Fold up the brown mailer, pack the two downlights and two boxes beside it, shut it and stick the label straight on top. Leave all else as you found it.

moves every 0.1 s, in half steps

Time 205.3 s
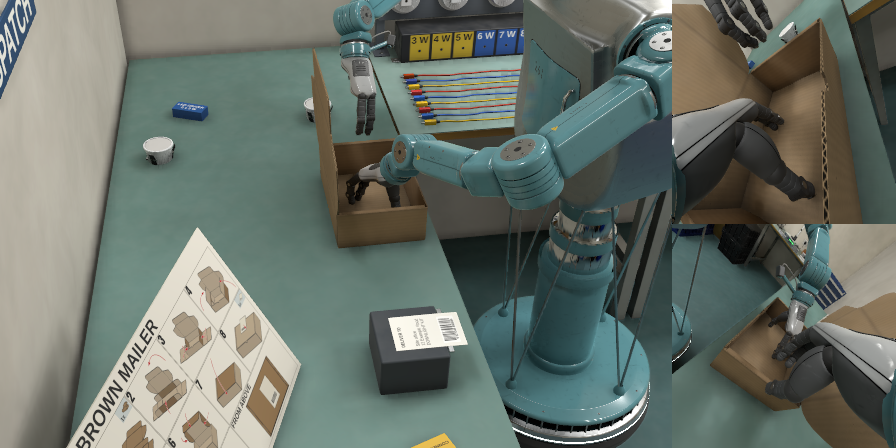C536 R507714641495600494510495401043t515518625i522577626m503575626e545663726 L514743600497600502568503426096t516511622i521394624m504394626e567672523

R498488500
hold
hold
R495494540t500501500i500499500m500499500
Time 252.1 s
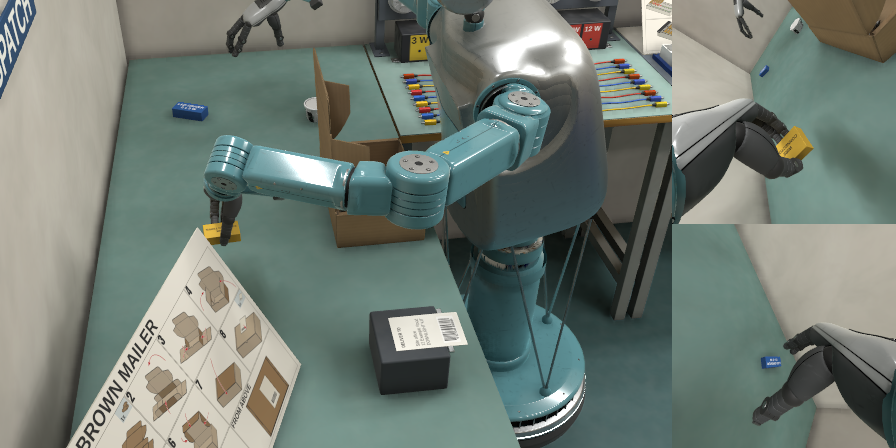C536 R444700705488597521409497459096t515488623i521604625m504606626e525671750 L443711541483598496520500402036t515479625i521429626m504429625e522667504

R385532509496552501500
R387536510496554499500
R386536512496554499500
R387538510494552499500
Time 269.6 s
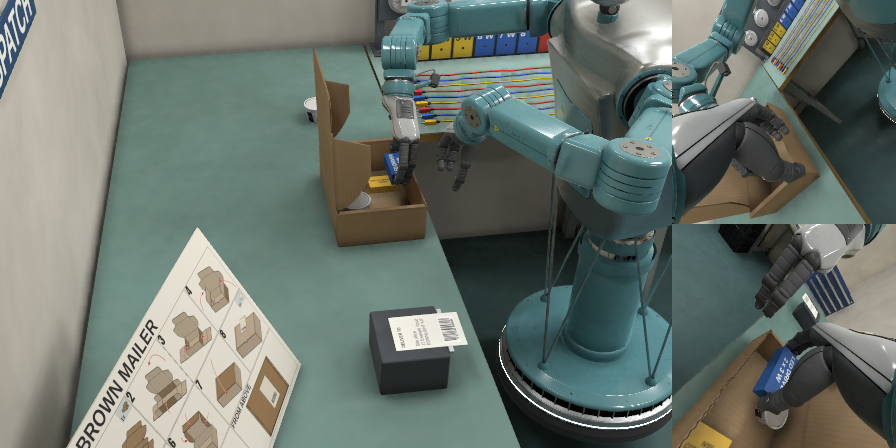C536 R524717600483598497514500401075t515501625i521591626m504592625e546680692 L549711583482598498513500401052t515487625i521420626m504420626e600661503

hold
hold
hold
R498516501
R498534501
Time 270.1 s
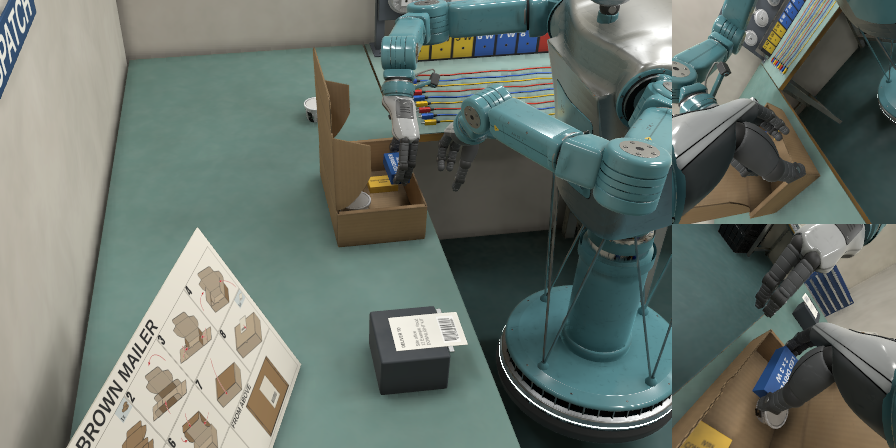C536 R524718600483598497514500401075t515501625i521591626m504592625e546681692 L549711583482598498513500401052t515487625i521420626m504420626e600661503

R498552501e501520502
R500564500
R500570500
R500568500
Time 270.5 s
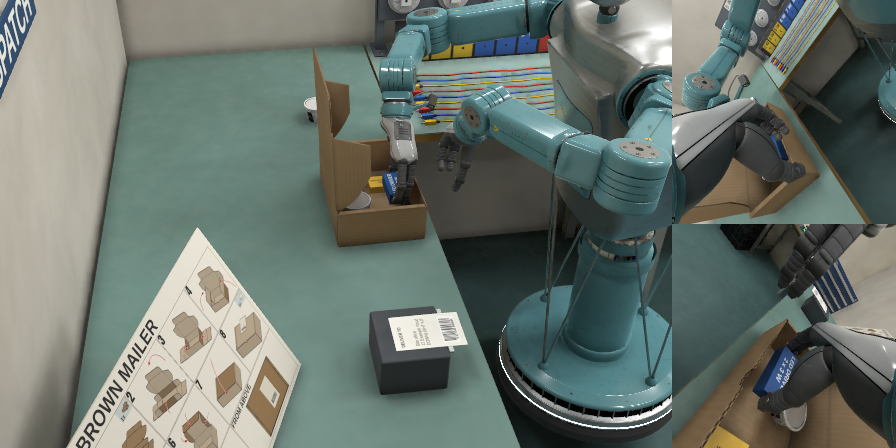C536 R523731600483598497514500401075t515501625i521591626m504592625e547687693 L549711583482598498513500401052t515487625i521420626m504420626e600661503

R502554500
R502538500
R500524500
R500516500
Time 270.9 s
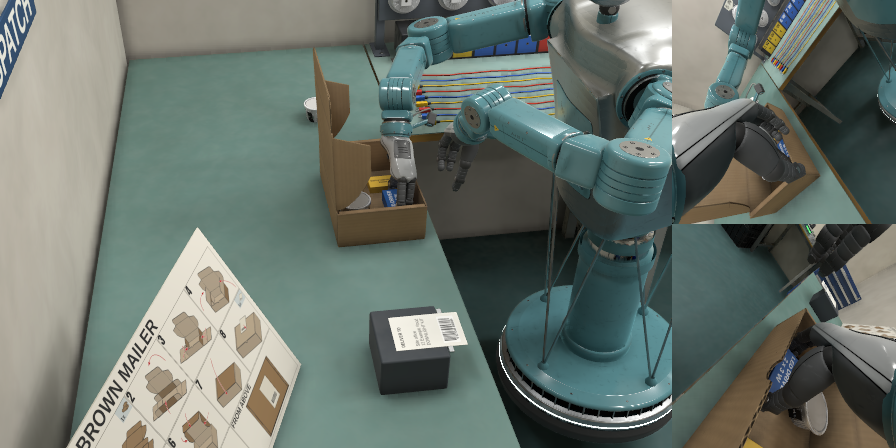C536 R523740600483598497514500401075t515501625i521591626m504592625e548692693 L549711583482598498513500401052t515487625i521420626m504420626e600661503

R500510498
R500506500
R500502500
hold
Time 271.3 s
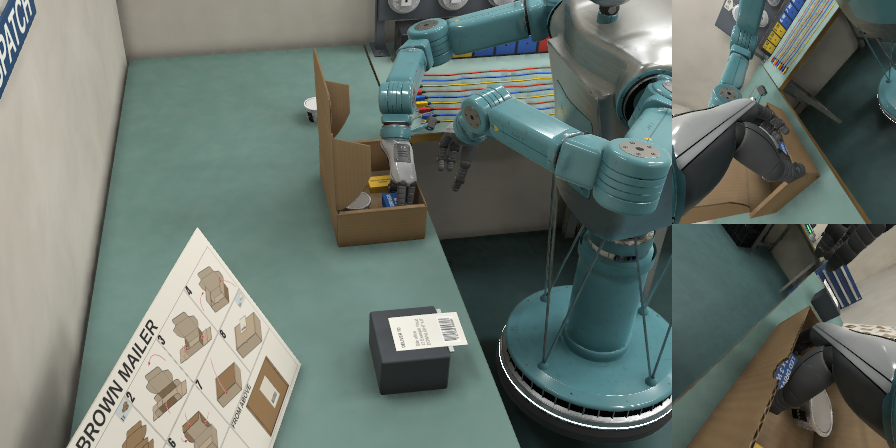C536 R523742600483598497514500401076t515500624i521591626m504592625e548693693 L549711583482598498513500401052t515487625i521420626m504420626e600661503

hold
R500500500t500505500i500496500m500498500
Rt499500500i500499500m500499500
Rt500499500i500501500m500501500
Rt500499500i500502500m500502500
Rt500499500i500503500m500503500
Rt500498500i500503500m500503500
Rt500498500m500503500
Ri500502500m500503500
Ri500502500
Rt500499500i500502500
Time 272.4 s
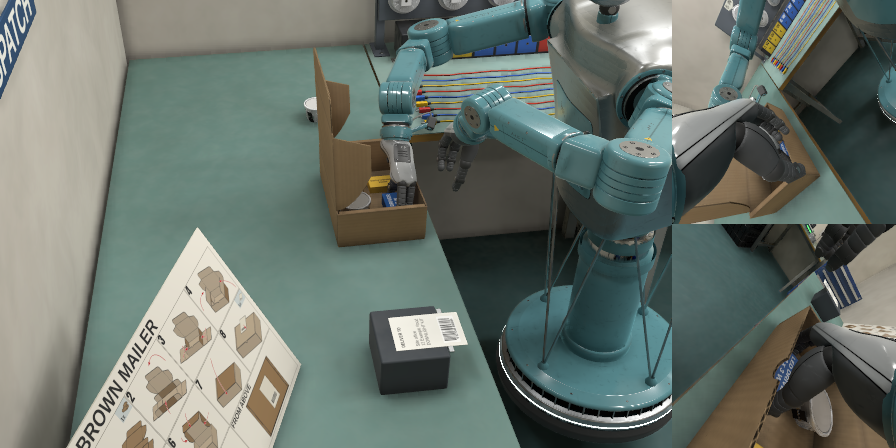C536 R523742600483598497514500401085t515496624i521596626m504597625e548693693 L549711583482598498513500401052t515487625i521420626m504420626e600661503

R500494500m500501500
R500486500
R500464500
R500438500
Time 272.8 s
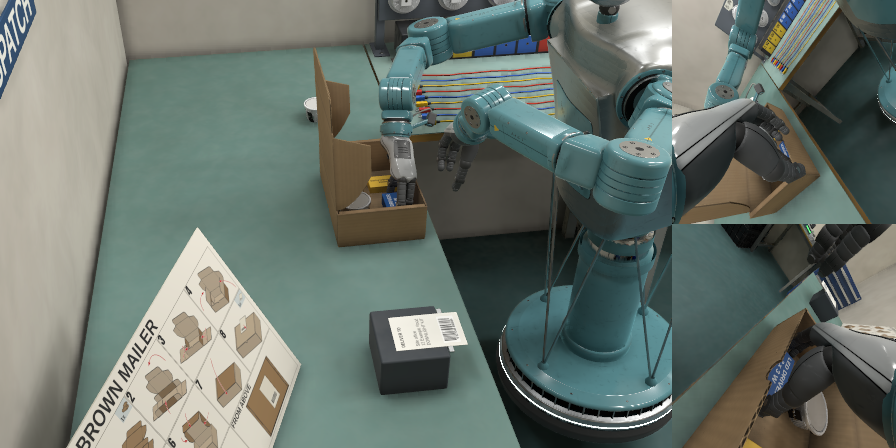C536 R523738600483598497514500401087t515496624i521598626m504598625e548691693 L549711583482598498513500401052t515487625i521420626m504420626e600661503

R500416500e490450500
R500404500
R500404500
R500414500
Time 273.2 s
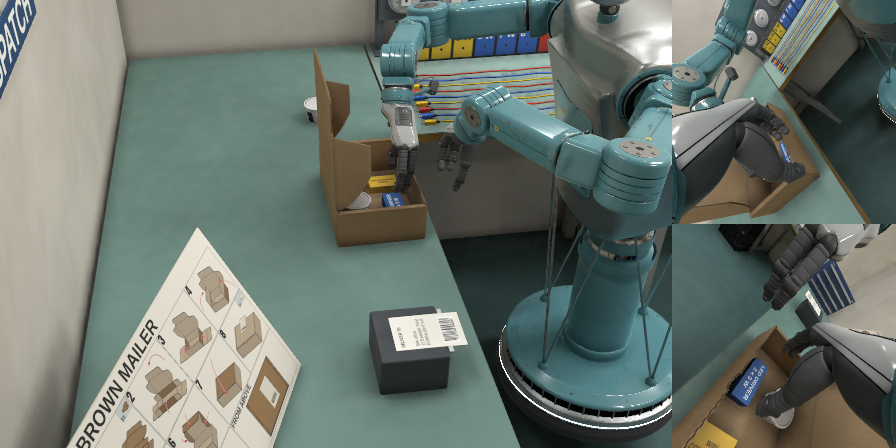C536 R523719600483598497514500401087t515496624i521598626m504598625e546681693 L549711583482598498513500401052t515487625i521420626m504420626e600661503

R500438500
R500472500
R500494500
hold
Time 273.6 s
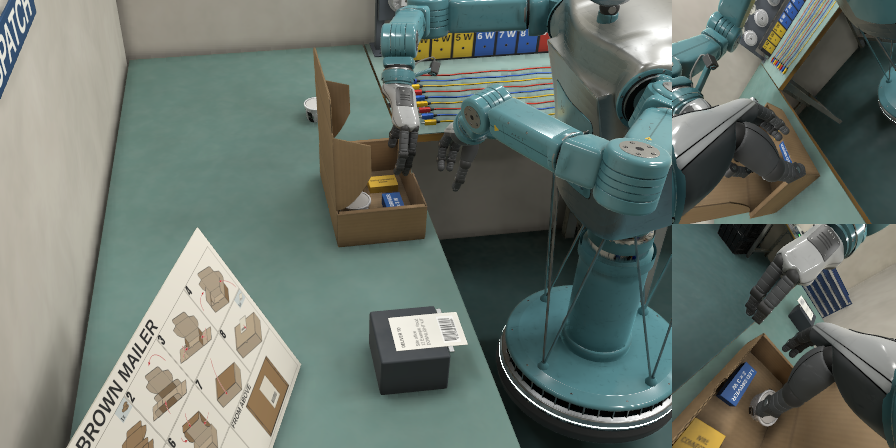C536 R524711600483598497514500401087t515496624i521598626m504598625e545677692 L549711583482598498513500401052t515487625i521420626m504420626e600661503

hold
R496502542501508502500t500497500i500504500m500504500
R489502588501514504500e510496587
R488502612501518504500
